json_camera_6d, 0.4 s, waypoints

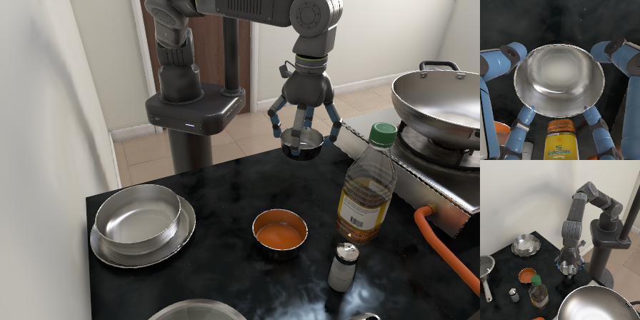R 136 -51 701, 2 82 58, 93 20 -31, 91, tips 0 -55 147, 53 -1 146, 0 52 147, -53 -2 146. Camera 1323, -1 -82 -58
{"arm": {"position": [0.136, -0.051, 0.701], "rotation": [0.373, -0.539, 0.755, 0.928, 0.203, -0.314], "gripper": 0.091, "thumb": [0.000, -0.055, 0.147], "index": [0.053, -0.001, 0.146], "middle": [0.000, 0.052, 0.147], "ring": [-0.053, -0.002, 0.146]}}

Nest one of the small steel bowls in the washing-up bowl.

{"arm": {"position": [-0.001, -0.021, 0.634], "rotation": [0.373, -0.540, 0.754, 0.928, 0.204, -0.313], "gripper": 0.076, "thumb": [0.000, -0.051, 0.146], "index": [0.037, 0.001, 0.144], "middle": [0.000, 0.039, 0.145], "ring": [-0.037, 0.000, 0.145]}}
